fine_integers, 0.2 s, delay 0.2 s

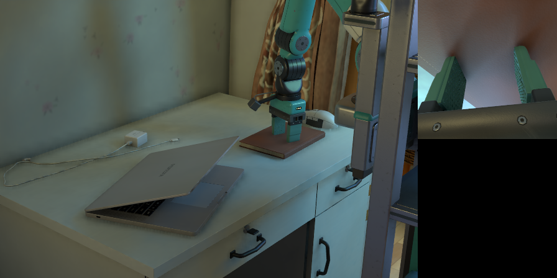R 557 -233 27, 0 0 -100, 94 -35 0, 55. Camera -383 1295 690, 58 -73 -36, -78 -62 1
55665,-23321,2734,25754,17939,25,5527

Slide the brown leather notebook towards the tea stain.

53729,-23011,2223,25741,17963,-45,5600
